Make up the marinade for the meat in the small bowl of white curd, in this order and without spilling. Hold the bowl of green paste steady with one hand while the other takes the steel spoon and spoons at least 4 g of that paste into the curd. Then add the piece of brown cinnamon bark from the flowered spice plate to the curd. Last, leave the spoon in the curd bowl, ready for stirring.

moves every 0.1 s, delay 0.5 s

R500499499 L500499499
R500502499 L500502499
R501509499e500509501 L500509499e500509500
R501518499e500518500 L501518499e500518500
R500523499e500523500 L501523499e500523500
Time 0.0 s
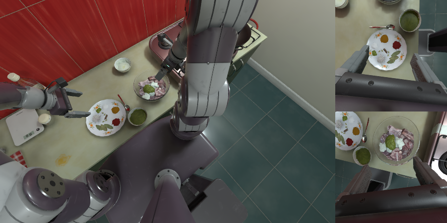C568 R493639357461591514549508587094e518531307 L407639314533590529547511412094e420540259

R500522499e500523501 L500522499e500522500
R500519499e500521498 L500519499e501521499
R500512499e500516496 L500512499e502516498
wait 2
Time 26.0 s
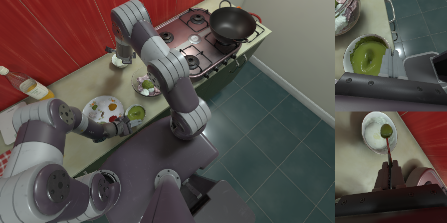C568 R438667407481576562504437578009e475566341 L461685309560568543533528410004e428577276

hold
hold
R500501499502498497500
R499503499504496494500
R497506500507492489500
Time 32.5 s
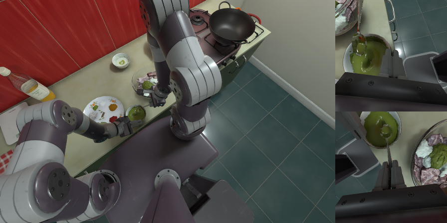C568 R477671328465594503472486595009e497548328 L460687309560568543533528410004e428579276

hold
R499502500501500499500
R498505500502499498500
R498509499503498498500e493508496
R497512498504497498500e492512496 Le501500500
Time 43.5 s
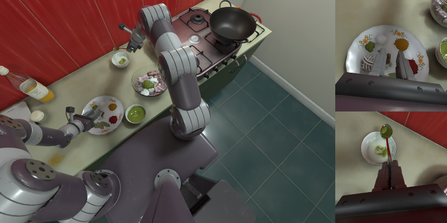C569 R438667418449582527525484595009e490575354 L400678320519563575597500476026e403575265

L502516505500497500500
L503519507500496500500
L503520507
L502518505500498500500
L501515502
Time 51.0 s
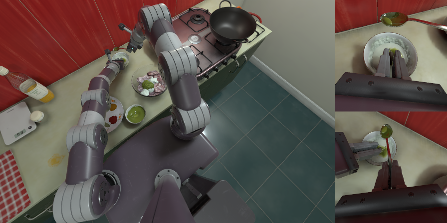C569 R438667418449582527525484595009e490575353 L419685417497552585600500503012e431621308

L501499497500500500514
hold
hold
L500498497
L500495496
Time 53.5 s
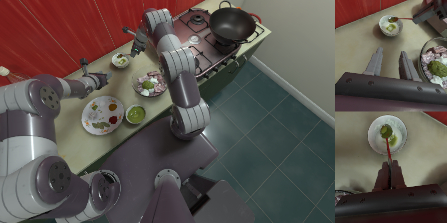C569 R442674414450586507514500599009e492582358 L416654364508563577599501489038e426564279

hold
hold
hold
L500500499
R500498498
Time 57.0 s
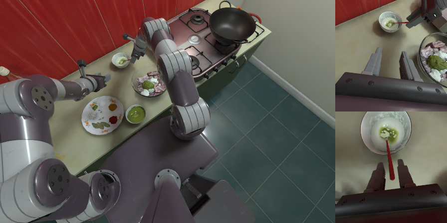C569 R441683413452588506514500599030e490590360 L416654363509564576599500488041e426562278

R523470495
R527468494
R529468494
R524474495
R517482496500500500503
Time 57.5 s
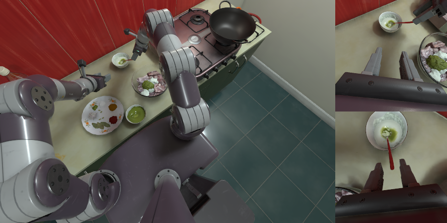C569 R448671412452588507514500599038e494579358 L416654363509564576599500488041e426562278

R509490498
hold
hold
hold
R500499498
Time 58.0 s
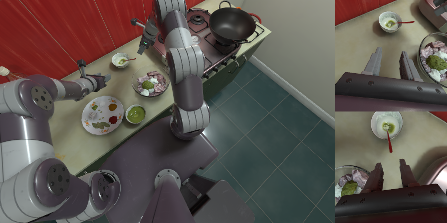C569 R459659411452587507514500599041e501567354 L416654363509564576599500488041e425562278

hold
hold
hold
hold
hold
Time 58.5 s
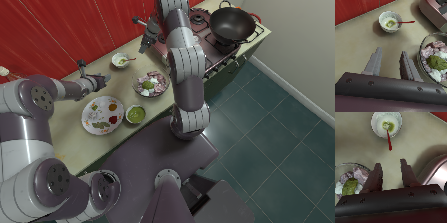C569 R460659411452587507514500599041e502566353 L416654363509564576599500488041e426562278

hold
hold
hold
hold
hold
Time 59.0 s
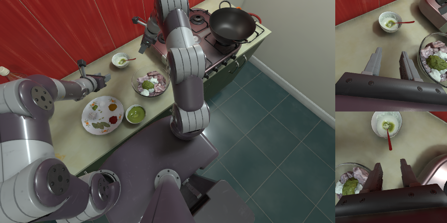C569 R460659411452587507514500599041e502566353 L416654363509564576599500488041e426562278

hold
hold
hold
hold
hold
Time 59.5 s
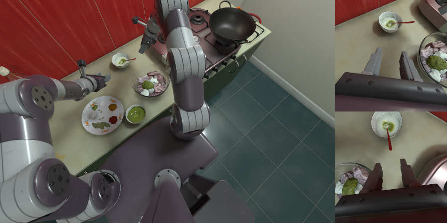C569 R460659411452587507514500599041e502566353 L416654363509564576599500488041e426562278

hold
hold
hold
hold
hold
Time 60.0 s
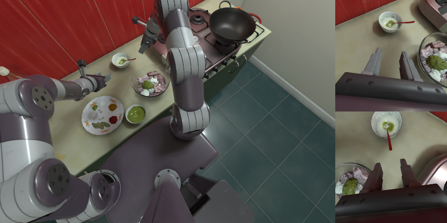C569 R460659411452587507514500599041e502566353 L416654363509564576599500488041e426562278

done
